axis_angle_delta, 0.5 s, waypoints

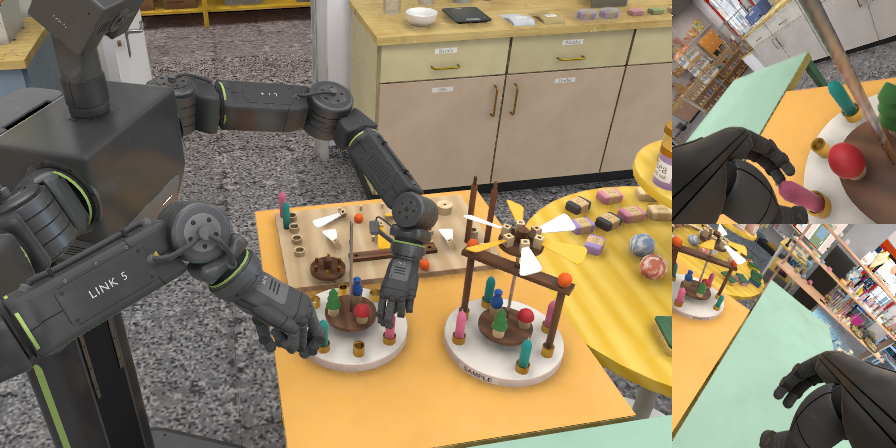R 454 -251 334, 0 0 -100, 99 17 0, 30, tips 12 18 104, 20 61 105, 6 60 105, -8 34 55, -18 33 50. L 525 109 88, 1 -1 -100, 10 99 -1, 28, tips 12 -19 105, 20 -60 105, 6 -60 105, -8 -34 55, -18 -33 48. Base. Camera 668 -802 909, -22 80 -56, 97 26 -1

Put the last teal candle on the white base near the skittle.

right position: 0.0 0.0 0.0; gripper: 3.0; thumb: 0.0 0.0 0.0; index: 0.0 -0.1 0.0; middle: 0.0 0.0 0.0; ring: 0.0 0.0 -0.1; little: 0.1 0.0 -0.1
left position: -2.9 7.3 2.7; rotation: 0.04 -0.02 1.00 3.3; gripper: 2.9; thumb: 0.0 0.0 0.0; index: 0.0 0.0 0.0; middle: 0.0 -0.1 0.0; ring: 0.0 0.0 0.0; little: 0.1 0.1 0.2
base: 0.0 0.0 0.0
